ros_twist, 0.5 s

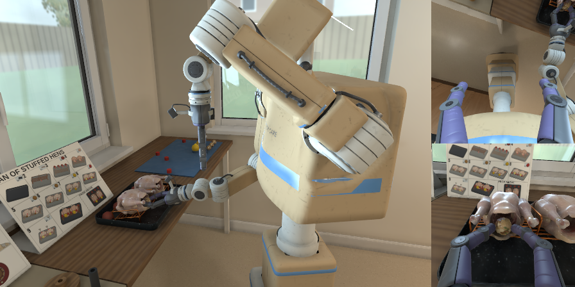R 507 -319 71, 91 -28 -31, -29 -96 1, 27, tips 0 -22 146, 0 22 147. L 283 -21 373, 0 0 -100, 0 -100 0, 126, tips 0 75 146, 0 -74 147. Base. Camera 287 735 659, -5 -95 -32, -100 6 -3

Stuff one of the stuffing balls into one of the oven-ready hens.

right_twist: {linear: {x: -0.006, y: 0.002, z: -0.012}, angular: {x: 0.00, y: 0.00, z: 0.00}}
right_gripper: {position: 0.020}
right_thumb: {thumb_x: 0.000, thumb_y: 0.000, thumb_z: 0.000}
right_index: {index_x: 0.000, index_y: 0.003, index_z: 0.001}
left_twist: {linear: {x: 0.000, y: 0.000, z: 0.000}, angular: {x: 0.00, y: 0.00, z: 0.00}}
left_gripper: {position: 0.126}
left_thumb: {thumb_x: 0.000, thumb_y: 0.000, thumb_z: 0.000}
left_index: {index_x: 0.000, index_y: 0.000, index_z: 0.000}
cmd_vel: {linear: {x: 0.000, y: 0.000}, angular: {z: 0.000}}
